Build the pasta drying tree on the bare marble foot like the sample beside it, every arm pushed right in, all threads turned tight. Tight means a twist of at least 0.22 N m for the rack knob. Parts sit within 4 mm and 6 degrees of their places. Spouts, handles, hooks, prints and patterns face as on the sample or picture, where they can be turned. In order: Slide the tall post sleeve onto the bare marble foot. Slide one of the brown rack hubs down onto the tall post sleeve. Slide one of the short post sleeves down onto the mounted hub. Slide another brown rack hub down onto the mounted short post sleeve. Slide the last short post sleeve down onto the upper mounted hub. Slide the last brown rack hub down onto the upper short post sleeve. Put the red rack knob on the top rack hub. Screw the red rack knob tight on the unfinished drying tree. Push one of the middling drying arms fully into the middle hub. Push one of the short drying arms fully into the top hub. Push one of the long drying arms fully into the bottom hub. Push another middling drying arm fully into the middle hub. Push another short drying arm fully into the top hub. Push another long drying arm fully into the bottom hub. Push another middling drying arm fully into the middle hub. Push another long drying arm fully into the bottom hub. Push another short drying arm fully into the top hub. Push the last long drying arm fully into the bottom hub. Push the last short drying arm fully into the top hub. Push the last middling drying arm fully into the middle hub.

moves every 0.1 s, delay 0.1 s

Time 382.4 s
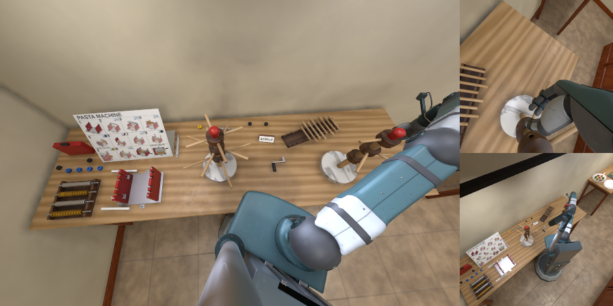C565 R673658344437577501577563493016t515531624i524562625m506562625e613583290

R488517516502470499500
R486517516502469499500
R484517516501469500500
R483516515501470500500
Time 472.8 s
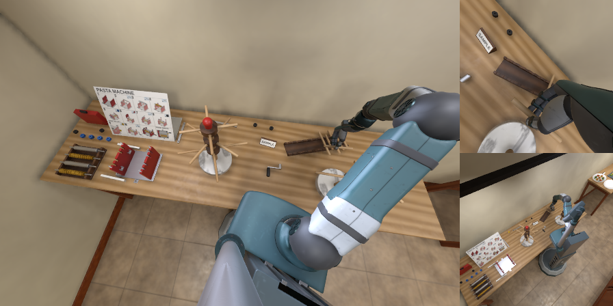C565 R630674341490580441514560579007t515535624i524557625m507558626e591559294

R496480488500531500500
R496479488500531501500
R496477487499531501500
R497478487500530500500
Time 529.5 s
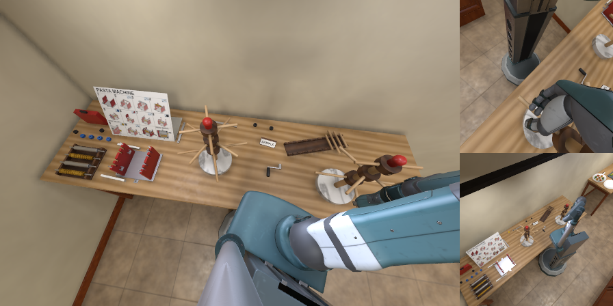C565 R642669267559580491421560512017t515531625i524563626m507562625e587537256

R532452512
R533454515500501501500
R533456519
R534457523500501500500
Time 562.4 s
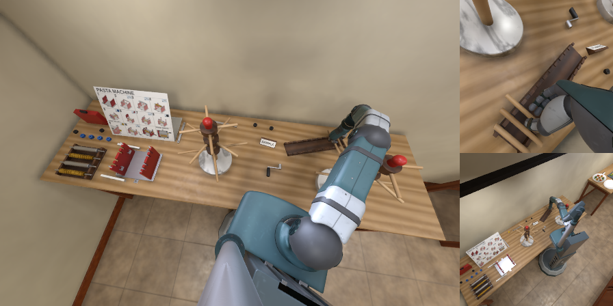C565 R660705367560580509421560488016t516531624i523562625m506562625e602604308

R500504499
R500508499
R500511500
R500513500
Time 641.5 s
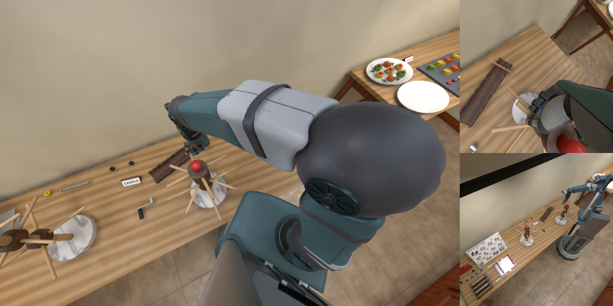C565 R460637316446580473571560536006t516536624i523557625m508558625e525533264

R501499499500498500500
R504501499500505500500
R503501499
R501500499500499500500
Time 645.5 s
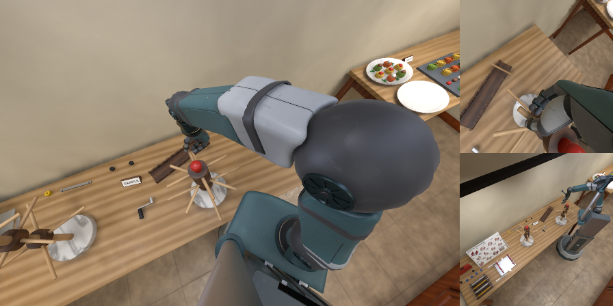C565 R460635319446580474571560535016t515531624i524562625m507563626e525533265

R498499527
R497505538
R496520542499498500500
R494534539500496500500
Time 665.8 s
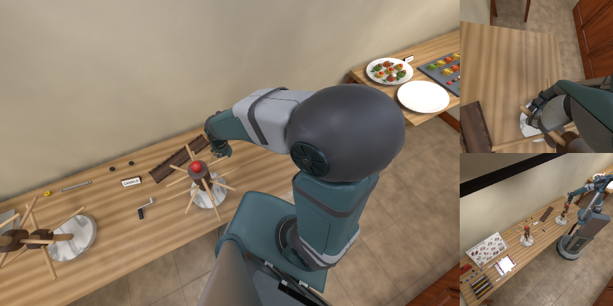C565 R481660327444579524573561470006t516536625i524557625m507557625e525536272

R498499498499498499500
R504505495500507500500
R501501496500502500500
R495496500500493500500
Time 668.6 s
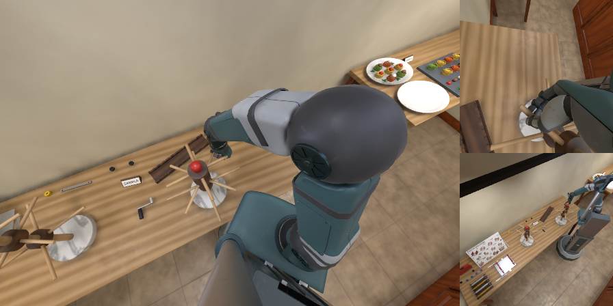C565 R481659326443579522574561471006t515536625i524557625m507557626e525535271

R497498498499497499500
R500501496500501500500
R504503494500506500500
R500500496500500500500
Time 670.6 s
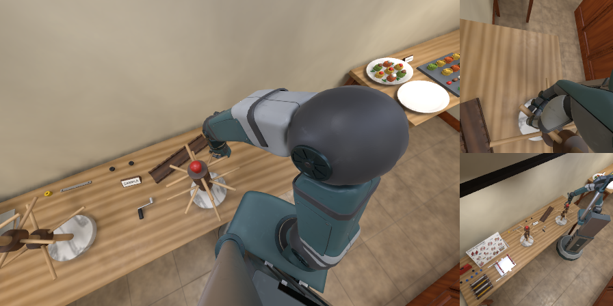C565 R480659325443579521575561473006t514536624i525557625m507557626e525535271

R496496499500495499500
R498499497499499499500
R503504495500505500500
R501502496500501500500
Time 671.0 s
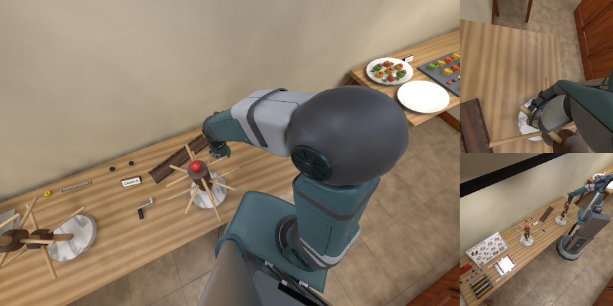C565 R480659325444580521575560472006t514536624i525557625m507557626e525535271

R496497498500495500500
R497498498
R500501497500501500500t500524490m499486493
R501501496
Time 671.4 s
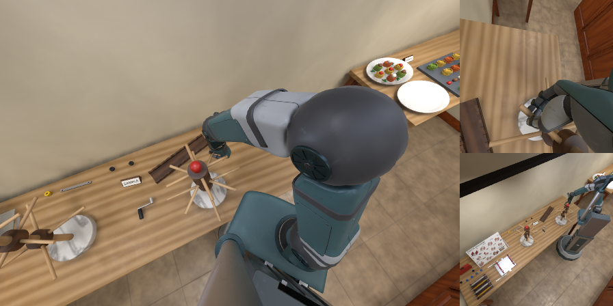C565 R479659325443580521575561473006t514537624i525557625m507557626e525535271

hold
hold
R499499498500498500500
hold
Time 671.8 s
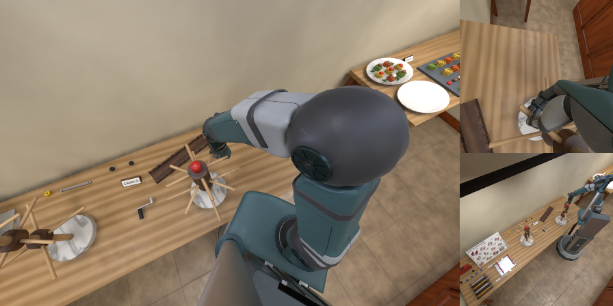C565 R480659325443580522574561472006t515536624i525557625m508557626e525535271

R501501497500502500500
R504503496500505500500
R500501497500500500500
R496497500500494500500
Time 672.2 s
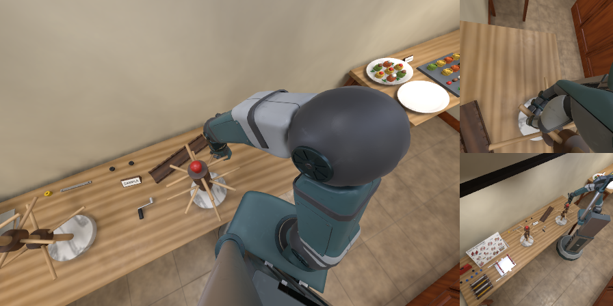C565 R481659324444579523574561470006t515536625i525557625m508557626e525535271

R498499499499498499500
R503503496500505500500
R503502496500503500500
R500499498500499500500
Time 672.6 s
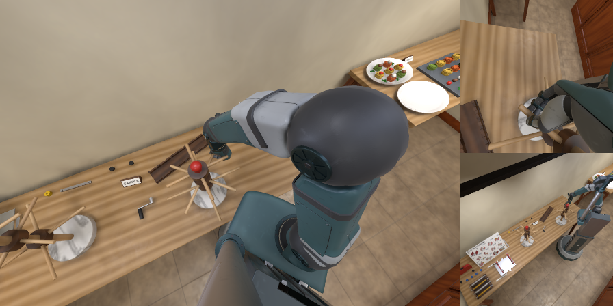C565 R480660324444580523574561470006t515536625i525557625m508557626e525535271

R498499499500498500500
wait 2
Rt501524490
hold
R498499499500498500500
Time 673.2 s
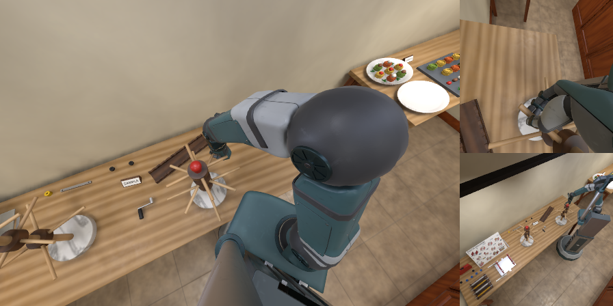C565 R480659324444580522574560471006t515536625i525557625m508557626e525535271

R498498499500497500500
R501501497500502500500
R504503496500505500500
R500500498500500500500
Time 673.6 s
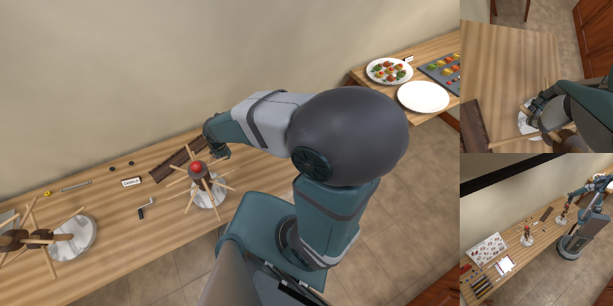C565 R480659324444580523574560471006t515536625i525557625m508557626e525535271

R495496500500494500500
R498499499500498500500
R503503496500505500500
R503502497500504500500
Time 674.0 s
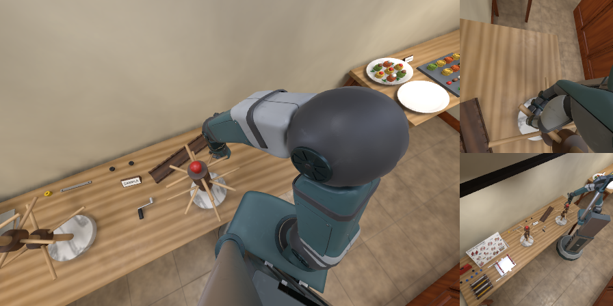C565 R480659324444580522574560472006t515536625i525557625m508557626e525535271

R500499499500499500500
hold
R499499500500499500500
hold
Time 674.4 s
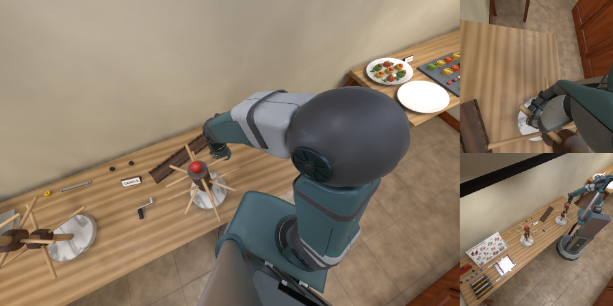C565 R480659324444580522574560471006t515536625i525557625m508557626e525535271

hold
R499500501500498500500
R498500502500497500500t501519493i498492497m497489494
R499500502t500506498i499497499m499496498
Rt500499500i500501500m500501500
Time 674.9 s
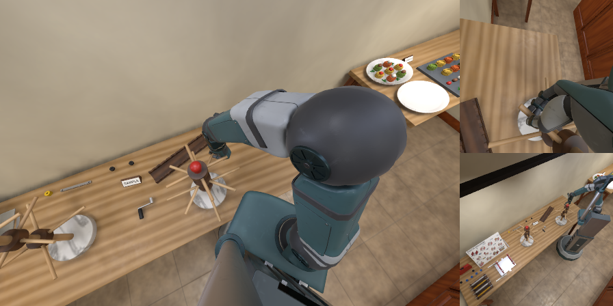C565 R479659325443580521575560473006t515536625i525557625m508557626e525535271

Rt500497500i500503500m501503500
Rt501496500i500505500m501505500
Rt501496500i500505500m500505500
Ri499503500m499503500
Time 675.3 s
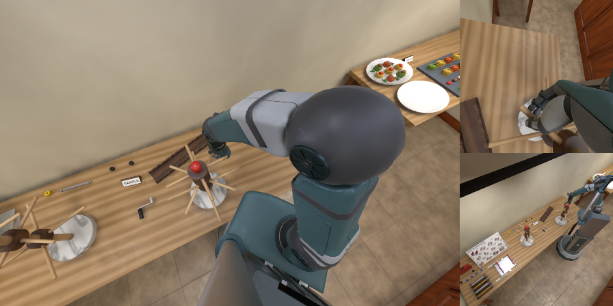C565 R479659325443580520575560473012t515533625i525560625m508560626e525536271

Rt500499500i499500500
R501499500
R504497504t500501500m499499500
R507495508
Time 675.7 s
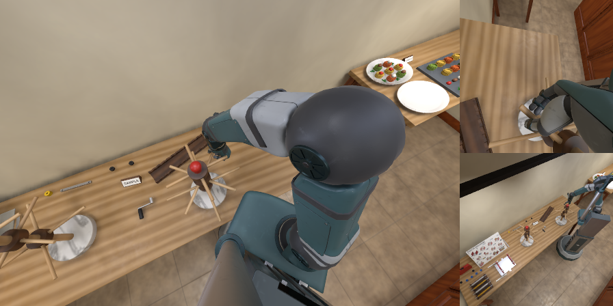C565 R479659325443580520575560473018t515530625i524562625m507563626e525535271

R508492510500499500500
R508488509500496500500
R504476504500488500500
R500462497499479499500t500495500i500505500m500505500
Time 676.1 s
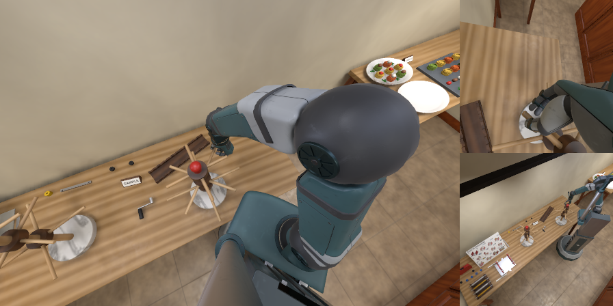C565 R483655329443580519576560475016t515531625i524562625m507562626e527535271

R496453489499474499500t500485500i500515500m500515500
R492450483499473500500
R492450476500473500500
R494453471500473500500
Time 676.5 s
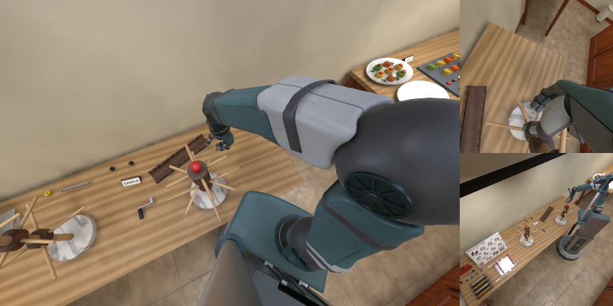C565 R481636324440580497580560503038t515521625i524573625m507574626e534530261

R496458465500474500500
R497463461500475501500
R497471462500478500500
R498480466500482500500
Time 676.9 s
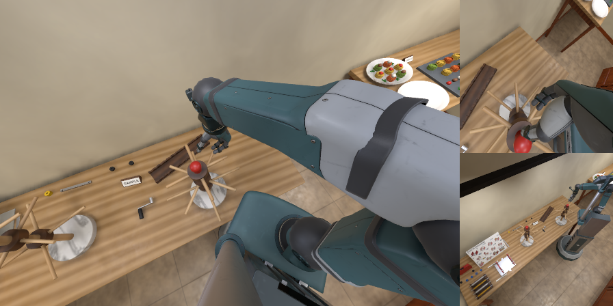C565 R479617308446580474572560534046t515517625i524577625m507577626e544527247

R499492478500488500500
R500500489500493500500
R500503495
hold
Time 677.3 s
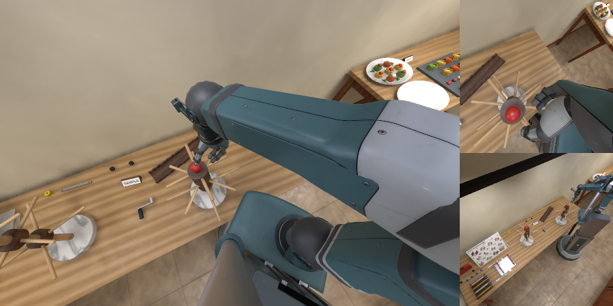C565 R478612297452580464564560548046t515516625i524577625m507577626e550527241

R500500500
hold
hold
hold
R497504502
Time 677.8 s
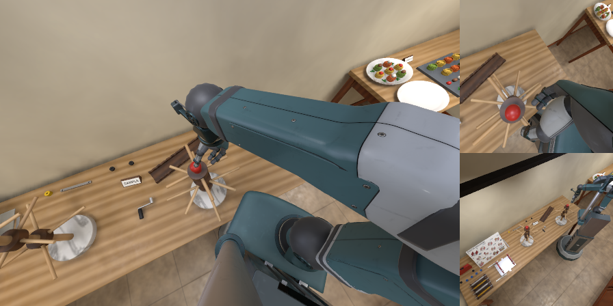C565 R478613297452580464564560548046t515516625i524577625m507577626e550527241

R493509503500499500500
R488515505
R486519505500498500500
R485521503500497500500
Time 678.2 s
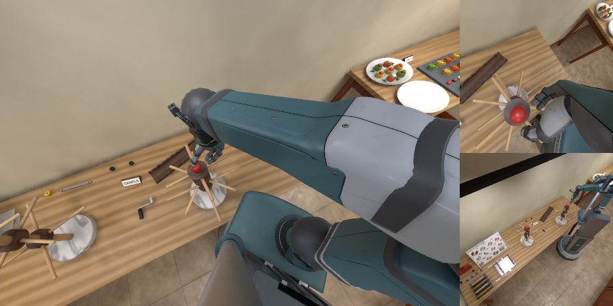C565 R475618298452580463563560549046t515516625i524577625m507577626e546527244

R486520501
R490516499500498500500
R494510498
R498504498
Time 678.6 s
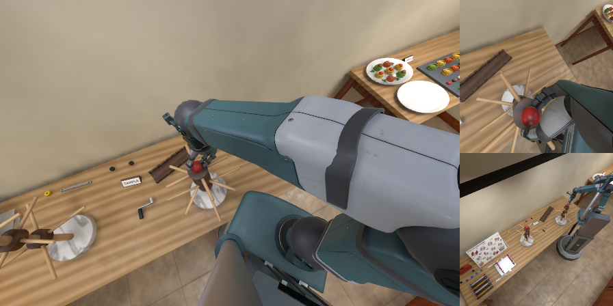C565 R470626298454580461561560551046t515516625i524577625m507577626e540527249

R500501499
hold
hold
R501501500t500513500i500488500m500487500
R501502499
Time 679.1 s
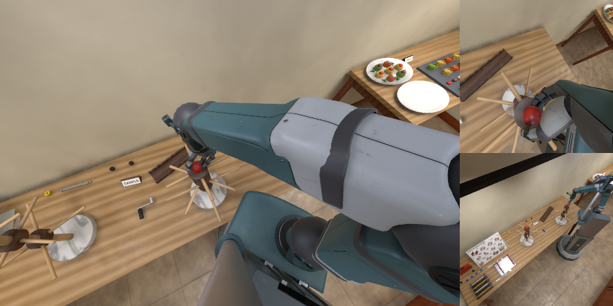C565 R469626298454580461561560551046t515516625i524577625m507577626e539527250

R501502499t500506499i500495500m500495499
R500503499t500508498i500501499
Rt500510497
hold
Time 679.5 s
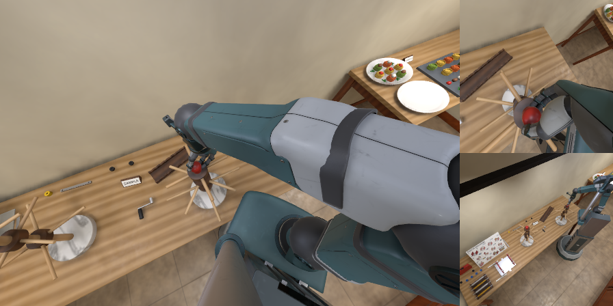C565 R469627298454580461561560551037t515519625i524570625m507572626e539527250

Rt501511498i499499500m500497499
hold
Rt501512498i499497500m499495499
Rt501514497
hold
Rt501516497i500497499m500494498
hold
Rt501518496i499495499m500493498
hold
Rt501520496i499495499m500492498
hold
Rt502522494i499494498m500491497
hold
Rt502523494i499492498m500490497
Rt502524493m500489496
hold
Rt502526492i499491498m499488496
hold
Rt502528492i498490498m499487496
Rt503529491
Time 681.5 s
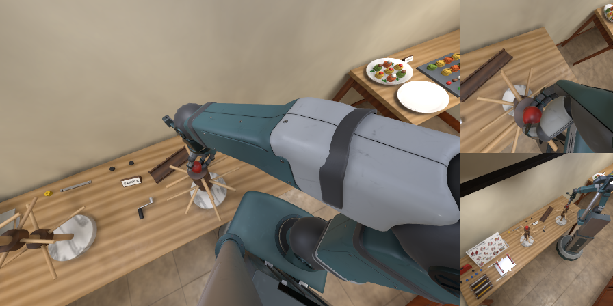C565 R469627298454580461561560551035t515522624i524569624m506573625e539527250

R501502499500503500500
R501502498500508500500t503531490i499489497m500486495
R501502498500512500500
R501501497500513500500t505533489m500485495
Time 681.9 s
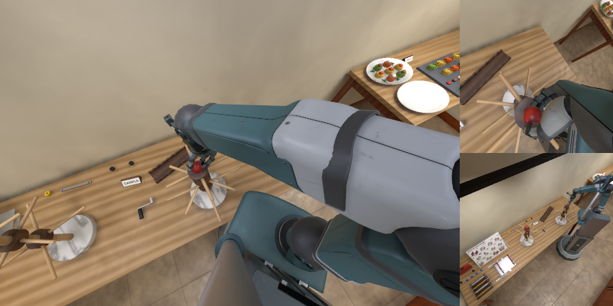C565 R469627298451580465565560547034t513522624i524569625m506573625e539527250

R500501497499513499500
R500502498499514499500t508534488i497488497m499483494
R501502498500514500500
R501502497500514500500t511536487m498481494
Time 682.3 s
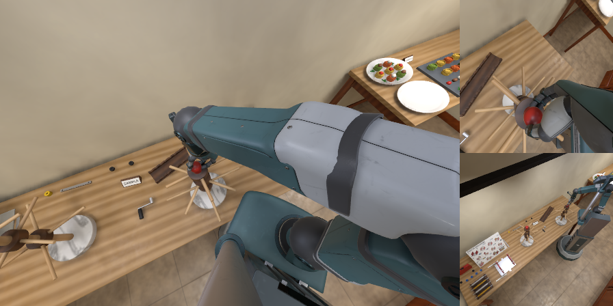C565 R469626298444580477573560531033t509523624i525568625m507574625e540527248

R500502497500511499500t512537486i497488496m498480493
R500502497499506499500
hold
Rt514536486i497487496m498479493
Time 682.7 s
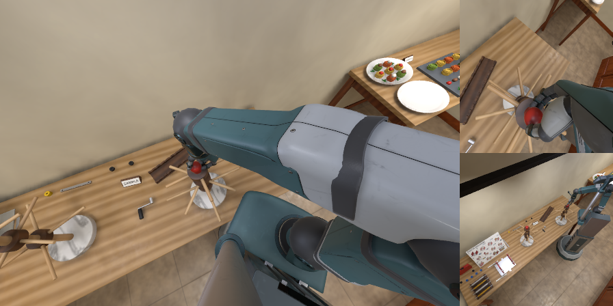C565 R469626298442580482576560524033t509523624i524567625m507575625e541527248

hold
R500500499500500500500
Rt514536486
hold
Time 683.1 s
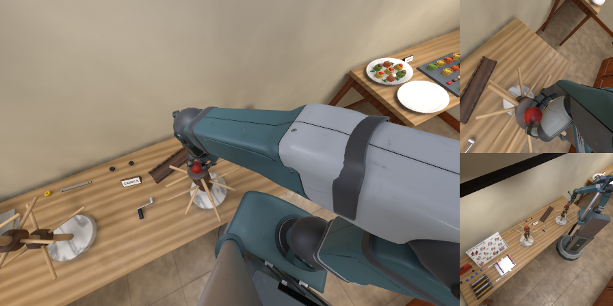C565 R469626299442580482575561525033t512524624i524568625m506575625e541527248

hold
R500500500500500500500
hold
hold
Rt505532487i498486495m500478492
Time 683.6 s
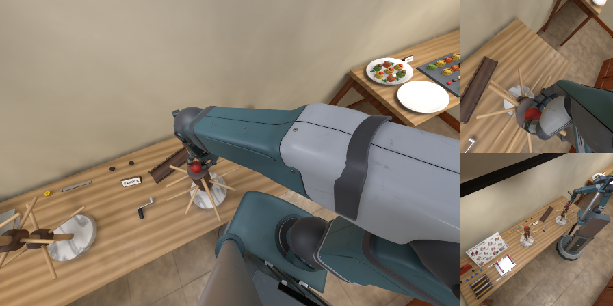C565 R469626299442579481575561526028t521527623i523567625m505574625e541527248

Rt499532487i498483494m500475490
Rt494526490m501476491
Rt493513495i500492498m501486495
Rt494511496i500491498m500490497
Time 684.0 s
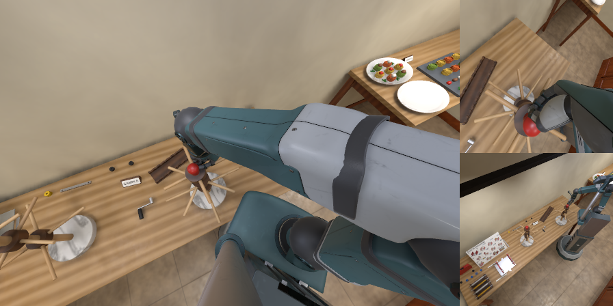C565 R469626299442580481575561525000t525551615i522558622m506558621e541527248

Rt495505498i500494499m499494499
Rt493488504i500504501m500505502
R498499498t492469507i501516502m501517503
Rt492465507i501520502m501521503
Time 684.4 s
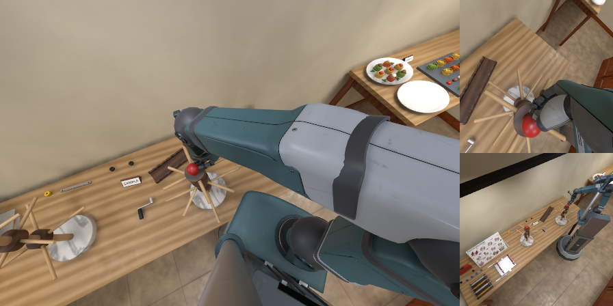C565 R469626299442580482575561525000t523551616i523561624m506559622e541527248

Rt493462507i501516502
Rt493466503
Rt494474501i499499500
Rt498494500i498493499
